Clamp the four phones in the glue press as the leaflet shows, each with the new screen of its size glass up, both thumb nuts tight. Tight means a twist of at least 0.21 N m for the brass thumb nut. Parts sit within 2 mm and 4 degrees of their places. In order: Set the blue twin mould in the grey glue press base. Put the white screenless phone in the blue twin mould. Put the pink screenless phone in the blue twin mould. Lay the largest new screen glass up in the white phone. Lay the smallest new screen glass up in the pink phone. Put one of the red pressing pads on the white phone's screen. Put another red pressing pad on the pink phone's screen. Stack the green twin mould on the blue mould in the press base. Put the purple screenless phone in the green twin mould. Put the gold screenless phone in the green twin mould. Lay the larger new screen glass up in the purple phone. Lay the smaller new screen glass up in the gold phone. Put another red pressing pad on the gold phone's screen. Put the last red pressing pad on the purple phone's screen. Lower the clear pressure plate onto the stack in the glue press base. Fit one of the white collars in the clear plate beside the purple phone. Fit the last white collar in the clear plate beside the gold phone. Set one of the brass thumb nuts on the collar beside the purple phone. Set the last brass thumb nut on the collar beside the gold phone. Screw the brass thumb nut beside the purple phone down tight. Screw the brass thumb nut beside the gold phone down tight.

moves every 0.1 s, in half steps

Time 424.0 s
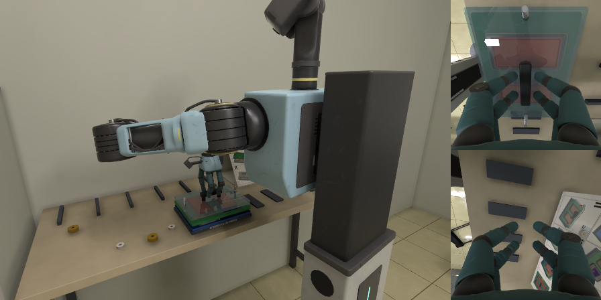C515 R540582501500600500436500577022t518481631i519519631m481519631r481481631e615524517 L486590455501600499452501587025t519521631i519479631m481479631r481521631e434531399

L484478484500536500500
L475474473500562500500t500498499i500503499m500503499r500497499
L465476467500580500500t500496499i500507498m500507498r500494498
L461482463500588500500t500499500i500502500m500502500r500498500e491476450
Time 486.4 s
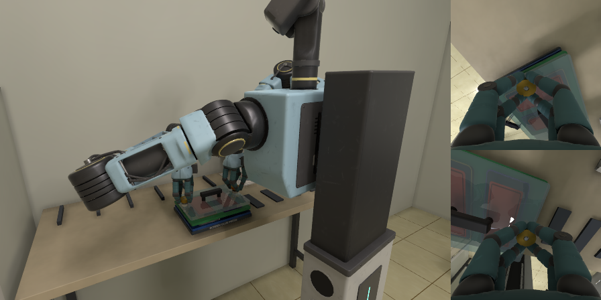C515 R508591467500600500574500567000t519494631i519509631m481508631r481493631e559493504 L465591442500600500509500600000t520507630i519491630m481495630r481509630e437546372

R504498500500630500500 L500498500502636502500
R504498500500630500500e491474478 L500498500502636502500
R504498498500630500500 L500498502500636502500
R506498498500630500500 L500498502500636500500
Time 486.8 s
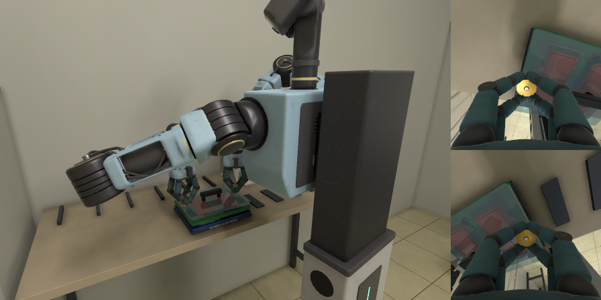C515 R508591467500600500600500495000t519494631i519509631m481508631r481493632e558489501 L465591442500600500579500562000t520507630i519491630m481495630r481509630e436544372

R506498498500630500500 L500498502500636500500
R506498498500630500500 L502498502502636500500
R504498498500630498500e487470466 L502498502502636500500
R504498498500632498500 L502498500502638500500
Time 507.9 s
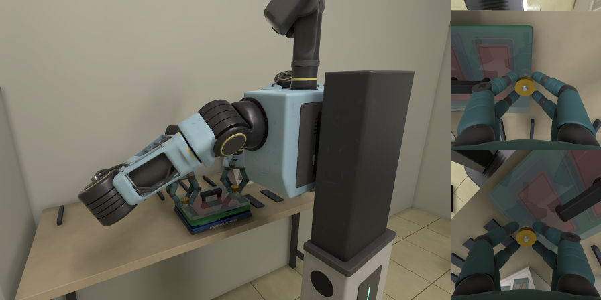C515 R508592467500600500400500503018t519483631i519517631m481517631r481483631e562502510 L464592443500600500418500442017t519516631i519483631m481483631r481517631e441555372

R504500500500404500500t500505500i500496500m500496500r500504500 L502500500500402500500t500494500i500501500m500505500r500495500
R502500500500446500500t500505500i500496500m500496500r500504500 L502500500500446500500t500494500m500505500r500495500
Rt500505500i500496500m500496500r500504500 Lt500499500r500495500
Rt500505500i500495500m500496500r500504500 Lt500500499m500505500r500495500
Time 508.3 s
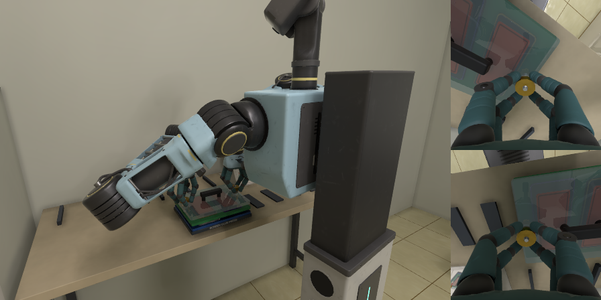C515 R508592467500600500408500461008t519489631i519513631m481513631r481487631e562504510 L464592443500600500451500413012t519512632i519484632m481488631r481512631e442557372

Rt500505500i500495500m500495500r500505500 Lm500505500r500495500
R504500500500504500500t500505500i500495500m500495500r500505500 L504500500500504500500m500499500r500495500
R502500498500538500500t500505500i500495500m500494500r500506500e496490496 L504498500500538500500t500498499i500502499m500501499r500499499
R502500498500584500500i500494499m500493499r500506499 L504498498500582500500t500494498i500507497m500506497r500495497
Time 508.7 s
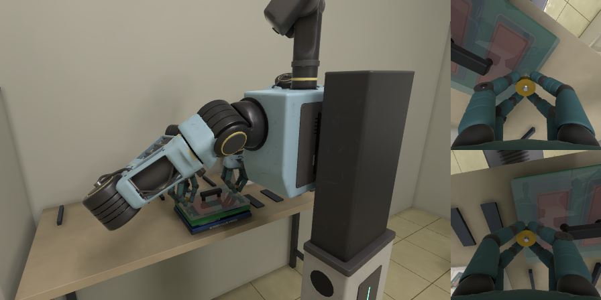C515 R508592467500600500406500466002t519492632i519510632m481512632r481489632e562504510 L464592443500600500446500416013t519513631i519484631m481489631r481509632e442557372

R502500498500618500500i500494499m500492499r500506499 L504498500500618500500t500493498i500509497m500509497r500492496
R504500500500634500500t500507497i500493497m500492497r500508497 L502498500500634500500i500510497m500509497r500490496e478464497
R504500500500638500500t500510496i500488495m500487494r500513495 L502498498500638500500t499495498i500511496m500508497r500491496
R502500500500638500500t499511494i500486493m500484492r500515493e498484494 L500498498502638500500t499494498i500511496m500509496r500491496
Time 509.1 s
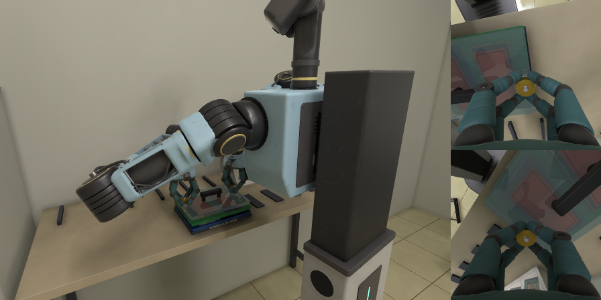C515 R508592467500600500408500539000t519494632i519509632m481510633r481491632e561502509 L465592443500600500403500475007t519510630i519486631m481493630r481506630e439551372

R502500500500638500500m500485493 L500498498500638502500
R502498500500638500500t499509496r500513494 L500498498500638502500i500511496r500490496
R504498500500638500500 L502498498500638502500t499495498i500511496m500510496
R504498500500638502500e496480490 L500498498500636500500
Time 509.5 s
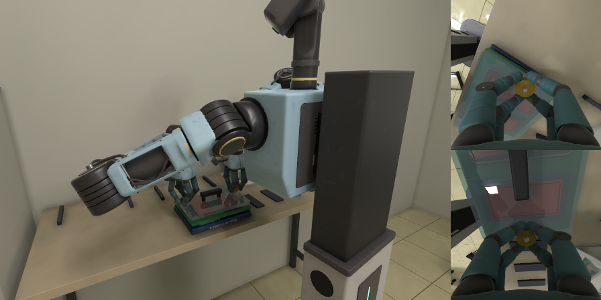C515 R508592467500600500466501594000t519494632i519508631m481509632r481493631e560499508 L465592443500600500417500555004t519508630i519488630m481493630r481506630e438548372

R504498500500626500500 L500498498500624500500
R504498500500610500500 L500496498500610502500
R504498500500598500500 L500498498500598502500
R504498500502592500500 L498498498502592502500
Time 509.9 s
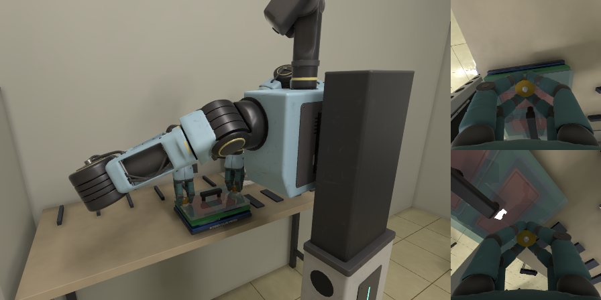C515 R508592467500600499535501594000t519494632i519508631m481509632r481493631e560496506 L465592443500600500472500596003t519508630i519489630m481493630r481506631e437546372

R504498500502590500500 L498498498502588500500
R504498500500590500500 L498496498500588502500
R504498500500590500500 L498496500500588502500
R506498500500590500500e496486490 L498496500500588502500
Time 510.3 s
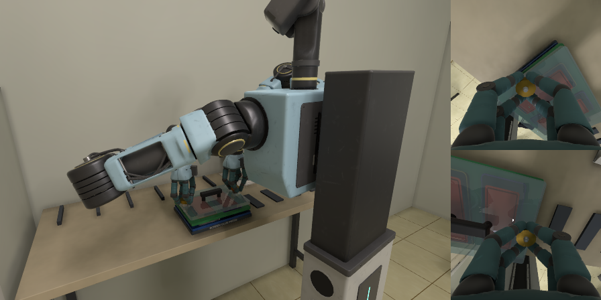C515 R508592467500600500574500568000t519494632i519507631m481509632r481493631e559495505 L465592443501600500518500598002t519508630i519489630m481495630r481506631e436545372

R506498498500576500500 L498496500502574502500
R504498498500556500500 L498496500502554502500
R504498498500540500500 L498496500500538502500
R504498498500532500500t499511495i500489495 L498496500500532500500
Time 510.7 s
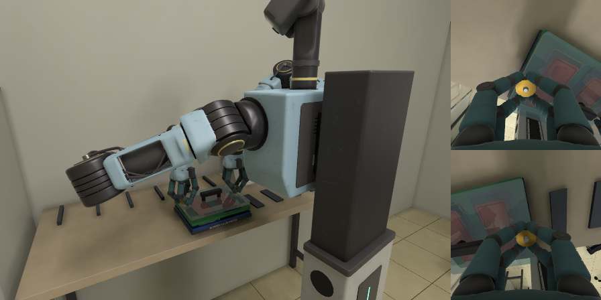C515 R508592467500600500596500529000t520493632i519507631m481509632r481493631e559493504 L465592442500600500559499581002t519508630i519489630m481496630r481506631e436544372

R506498498500530500500 L498496502500530500500
R506498498500530500500 L498496502502530500500
R506498498500532498500 L498496502502528502500
R504498498500532498500 L498496502502528502500
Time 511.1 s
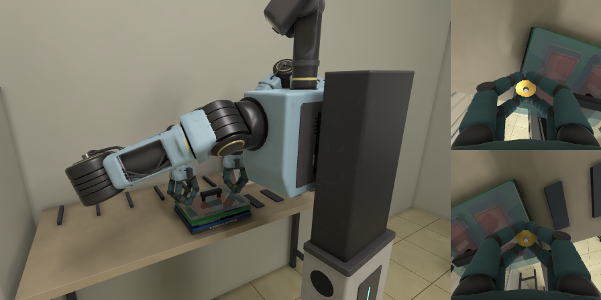C515 R508592467500600500599500512000t520493632i519507631m481509632r481493631e558492503 L465592442501600500573499569002t519507630i519489630m481496630r481507631e436543372

R504498498500532500500e496490492 L498496502500528502500
R506498498500530500500 L498496502500530502500
R506498498500530500500 L498496502500530502500
R506498498500530500500 L498496502502530500500
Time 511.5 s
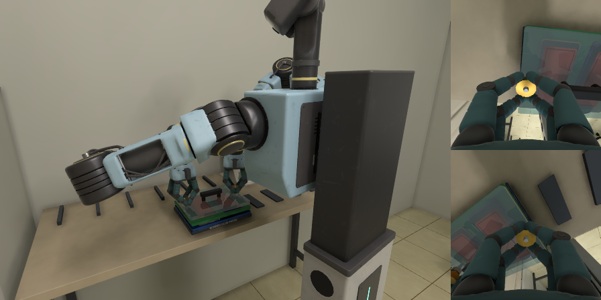C515 R508592467500600500600500494000t520493632i519506631m481509632r481494631e558491502 L465592442500600500584500555002t520507630i519489630m481496629r481507631e436543372

R502500500500496500500 L502498500500496500500
Ri500491496r500509495
hold
L502498500
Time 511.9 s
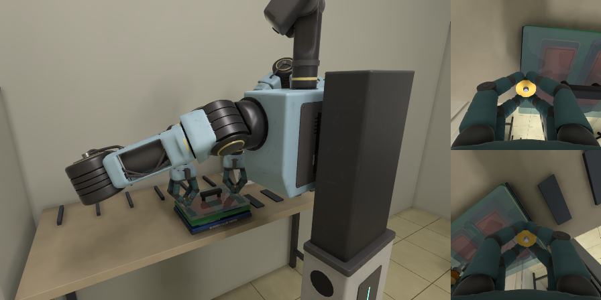C515 R508592467500600500600500496000t520494632i519507631m481509632r481494631e558491502 L465592442501600500583500556002t520508630i519490630m481496630r481506631e436543372

hold
hold
L502498500500504500500
L502498500500508500500
L502498500500512500500
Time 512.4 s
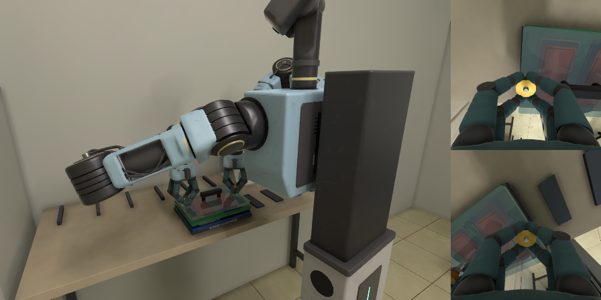C515 R508592467500600500600500497000t520494632i519507631m481509632r481494631e558491502 L465592442501600500584500554002t520508630i519490630m481496630r481506631e436543372

L502498500500516500500
L502498500500520502500
L502498500500524502500
L502498500500528500500t499495498i500510496m500507496r500489495
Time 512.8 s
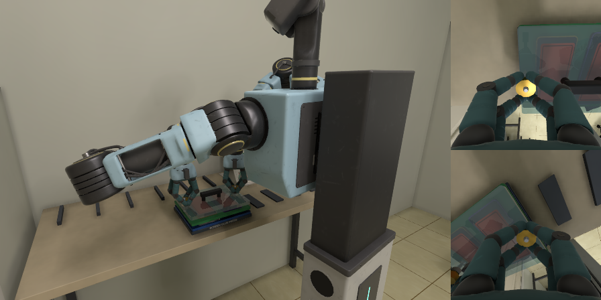C515 R508592467500600500600500497000t520494632i519507631m481509632r481494631e558491502 L465592442500600500588500547002t520507630i519489630m481496629r481506631e436543372

L502498500500530500500
L502498500500532500500
L502498500500532500500
L502498500500526500500
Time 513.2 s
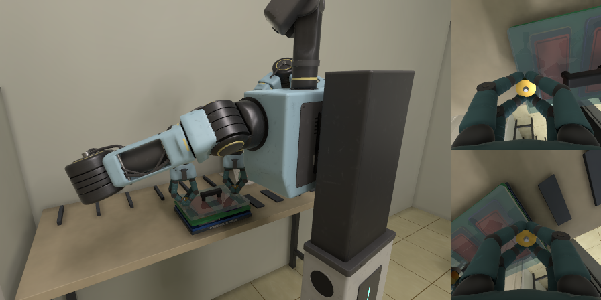C515 R508592467500600500600500497000t520494632i519507631m481509632r481494631e558491502 L465592442500600500595500531001t520506630i519489630m481497629r481506631e435542372

L502498500500518500500
Rt499512494i500489495r500509496 L502498500500514500500
L502498500500512500500
L502498500500512500500
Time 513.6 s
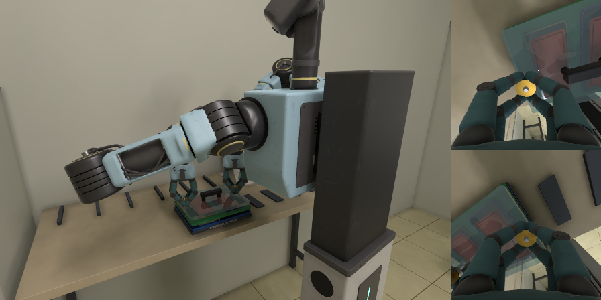C515 R508592467500600500600500497000t520494632i519507631m481509632r481494631e558491502 L465592442500600500598500519001t520506630i519489630m481497629r481506631e435542372

L502498500500512500500
L502498500500518500500
L502498500500524500500
L502498500500530500500
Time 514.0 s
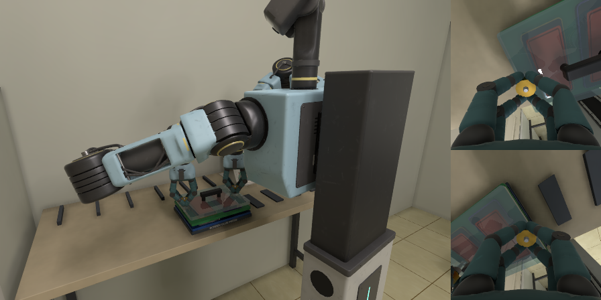C515 R508592467500600500600500497000t520494632i519507631m481509632r481494631e558491502 L465592442501600500600499509001t520506629i519489630m481497629r481506631e435542372

L502498500500532500500
L502498500500534500500
L502498500500532502500
L502498500500532502500
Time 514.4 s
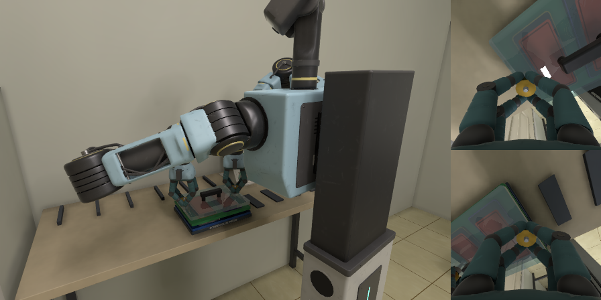C515 R508592467500600500600500497000t520494632i519507631m481509632r481494631e558491502 L465592442501600500600499490001t520506629i519489630m481497629r481506631e435542372

L504498500500532500500
L504498500500534500500
L502498500500534500500
L502498500500532500500
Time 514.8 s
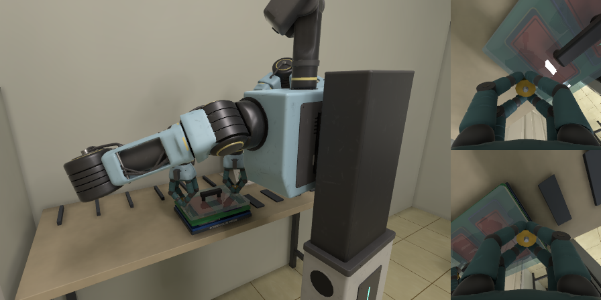C515 R508592467500600500600500497000t520494632i519507631m481509632r481494631e558491502 L465592442500600500596500471001t520506629i519489630m481497629r481506631e435541372

L502498500500532500500
L504498500500532500500
L504498500500532500500
L504498500500532500500
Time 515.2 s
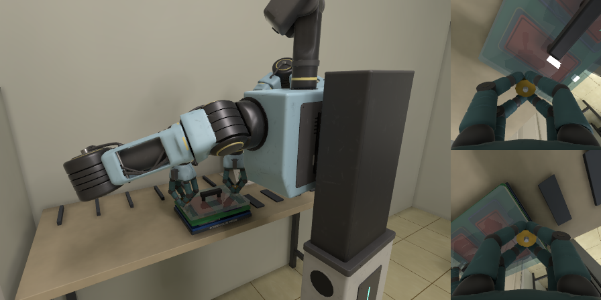C515 R508592467500600500600500497000t520494632i519507631m481509632r481494631e558491502 L465592442500600500589500454000t520505629i519489630m481497629r481506631e435541372

L504498500500532500500
L504498500500526500500
L504498500500520500500
L504498500500514500500
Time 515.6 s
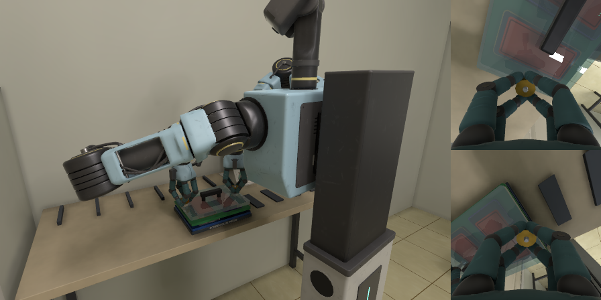C515 R508592467500600500600500497000t520494632i519507631m481509632r481494631e558491502 L465592442500600500580500440000t520505629i519489630m481497629r481506631e435541372

L504498500500512500500
L504498500500512500500
Rr500508497 L504498500500512500500
L504498500500510500500
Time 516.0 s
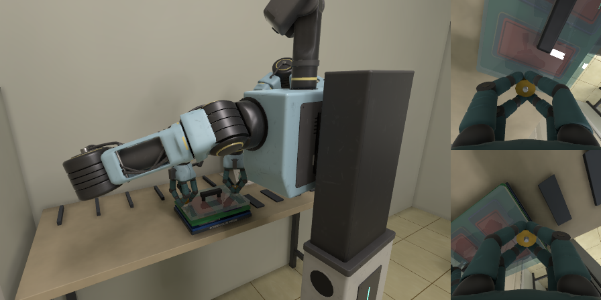C515 R508592467500600500600500497000t520494632i519507631m481509632r481494631e558491502 L465592442500600500576500435000t520505629i519489630m481497629r481506631e435541372

L504498500500510500500
L504498500500510500500
L504498500500512500500
L504498500500512500500
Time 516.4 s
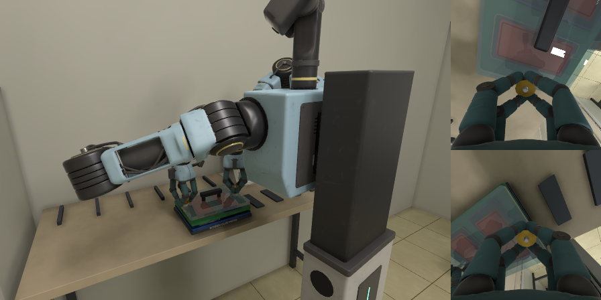C515 R508592467500600500600500497000t520494632i519507631m481509632r481494631e558491502 L465593442500600500572500431000t520505629i519489630m481497629r481506631e435540372

L504498500500514500500
L504498500500518500500
L504498500500526500500
L504498500500530500500
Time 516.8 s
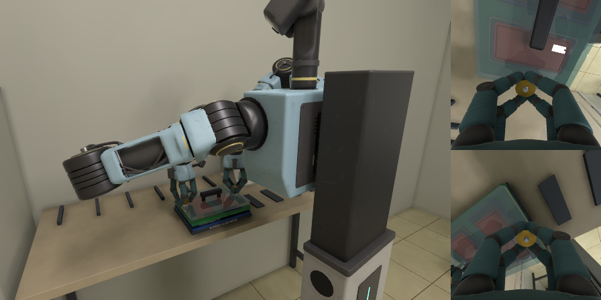C515 R508592467500600500600500497000t520494632i519507631m481509632r481494631e558491502 L465593442500600500565500424000t520505629i519489630m481497629r481506631e435540372

L504498500500532500500
L504498500500532500500
L504496500500532500500
L504496500500534500500
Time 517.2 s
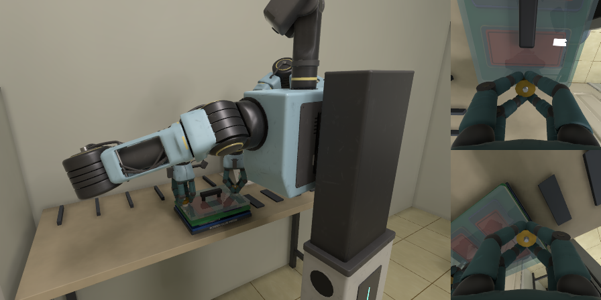C515 R508592467500600500600500497000t520494632i519507631m481509632r481494631e558491502 L465593442500600500549500413000t520505629i519489630m481498629r481506631e435540372

L504498500500534500500
L504498500500534500500
L504498500500530500500
L504496500500522500500
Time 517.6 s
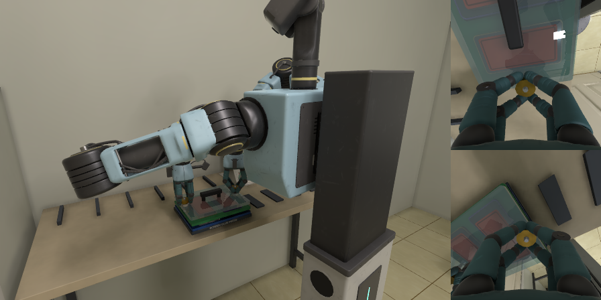C515 R508592467500600500600500497000t520494632i519507631m481509632r481494631e558491502 L465593442500600500532500405000t520505629i519489630m481498629r481507631e434540372

L506496500500514500500
hold
L506498500500506500500
hold
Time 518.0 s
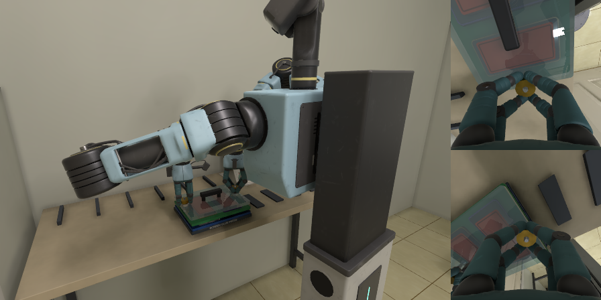C515 R508592467500600500600500497000t520494632i519507631m481509632r481494631e558491502 L465593442500600500526500404000t521504629i519489630m481498628r481507631e434540372

L504496500500504500500
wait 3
Lt499500499i500509496m500503498r500490495
Lt499506501i500503499m500495501r500499498
Lt498513502i500495500m500485502r500508499
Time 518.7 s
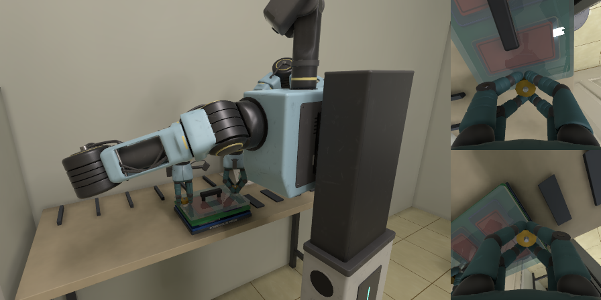C515 R508592467500600500600500497000t520494632i519507631m481509632r481494631e558491502 L464593442500600500525500403002t521506629i519488631m481498628r481509631e434539372

Lt498514503i500493501m500482503r500511500
Lt498514502i500492500m500480503r500512500
L506498500i500493501m500483503r500508501
Lt499502500i500497500m500491501r500503500
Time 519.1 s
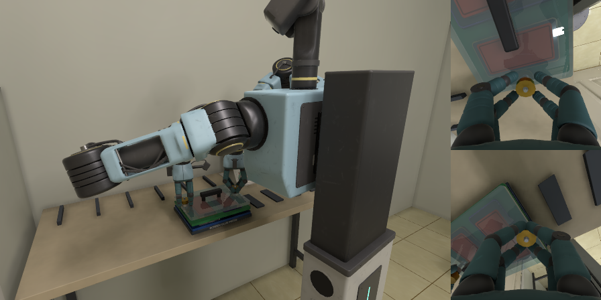C515 R508592467500600500600500497000t520494632i519507631m481509632r481494631e558491502 L465592442501600500525500403023t519520631i519481631m481480631r481519631e434539373

Li500499500m500499500
Lt500499500i500501500m500503500
L500498500500500502500
L500496502500476502500
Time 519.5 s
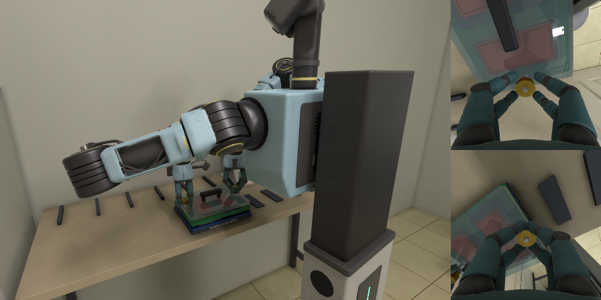C515 R508592467500600500600500497000t520494632i519507631m481509632r481494631e558491502 L465592442500600500525500403023t519520631i519480631m481480631r481519631e434539372

L502496502500432502500
L502498500500392500500
L502498500500370500500
L502498500500364500500t500495500i500505500m500506500r500496500
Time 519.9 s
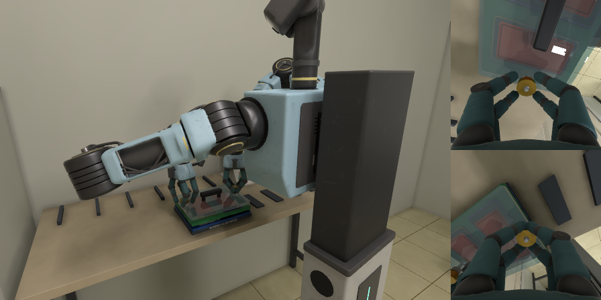C515 R508592467500600500600500497000t520494632i519507631m481509632r481494631e558491502 L464592443500600500577500436023t519520631i519481631m481480631r481519631e435541373

L504498500500364500500
L504500500500388502500t500495500i500505500m500506500r500496500
L502500500500432502500t500495500i500505500m500506500r500496500
Lt500495500i500505500m500506500r500496500
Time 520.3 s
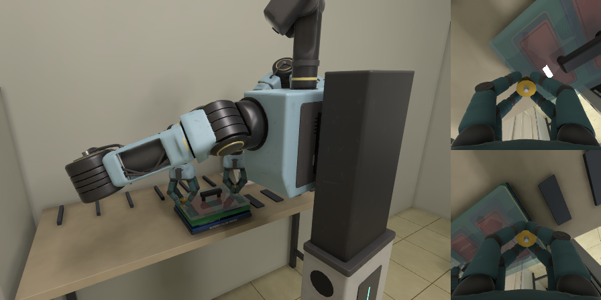C515 R508592467500600500600500497000t520494632i519507631m481509632r481494631e558491502 L465592443500600499600500491010t519513631i519486631m481488631r481515631e435542373

L502498500t500495500i500505500m500506500r500496500
Lt499500500i500501500m500506500r500501500
Lt500497499i500505498m500505498r500496499
Lt500494497i500510495m500509495r500491496e494484500
Lt500492497i500512495m500511494r500487495e488462504
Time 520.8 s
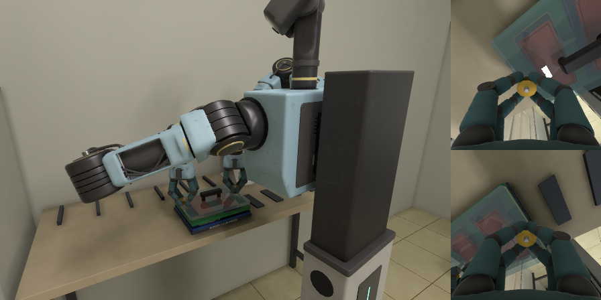C515 R508592467500600500600500497000t520494632i519507631m481509632r481494631e558491502 L464592443500600500600500492005t519511631i519489631m481491632r481514631e435542373

Li500510496e484446506
Lm500511495e484442506
Lt500494498e488444510
Lm500511495e488440508
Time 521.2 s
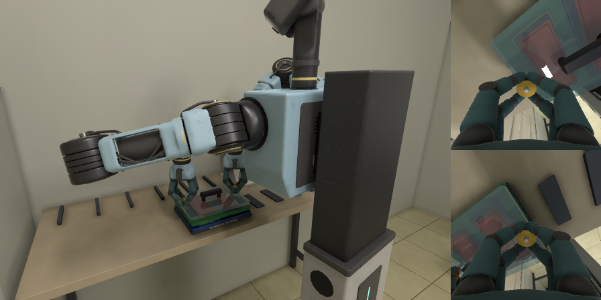C515 R508592467500600500600500497000t520494632i519507631m481509632r481494631e558491502 L465592443500600500600500491001t519509630i519492630m481492631r481511630e433532374

Le492442512
Le492440510
Re498502500 Li500509496e496440512
L502496500500500500500e500446514
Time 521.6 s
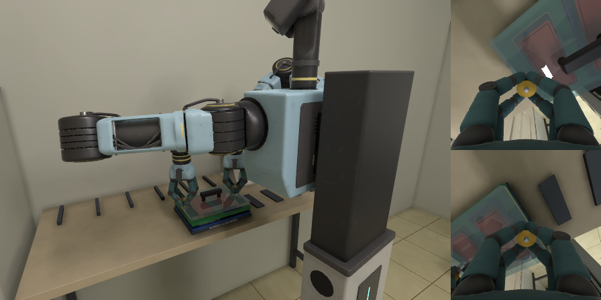C515 R508592467500600500600500497000t520494632i519507631m481509632r481494631e558491502 L465592443500600500600500491000t519508630i519492630m481492631r481511630e431522376

R504498500500508500500 L502496500500504500500e500462510
R504498500500512500500 L502496500500510500500
R504498500500520500500 L502496500500516500500
R504498500500528502500 L504496500500524500500
